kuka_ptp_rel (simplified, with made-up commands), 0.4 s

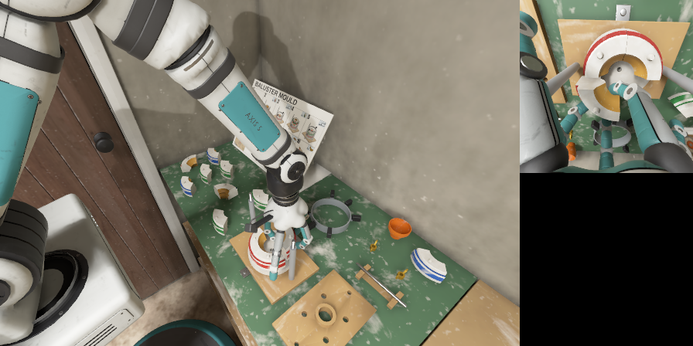R joints 16 30 119 -4 30 -39, 498 -133 86, 0 -4 -100, 89 45 -1, 158, tips 0 -119 127, 19 -7 150, 69 95 129, -19 28 146, -32 -11 147. Torso joints 733. Base. Camera 207 -376 645, 50 56 -66, 71 -70 -6

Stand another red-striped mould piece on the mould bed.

PTP_REL {A1 -0.11, A2 2.96, A3 -0.21, A4 -0.34, A5 -2.75, A6 0.51}
